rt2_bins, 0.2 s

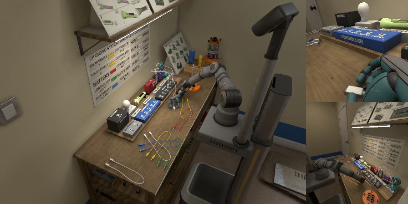R 437 -78 7, -40 69 -60, 87 50 0, 12, tips 14 22 91, 15 57 91, 5 37 62. Base. Camera -15 1107 1002, 38 -71 -60, -88 -47 0

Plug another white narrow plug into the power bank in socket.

0 128 128 125 128 128 128 218 128 128 128 128 128 128 128 128 128 128 128 128
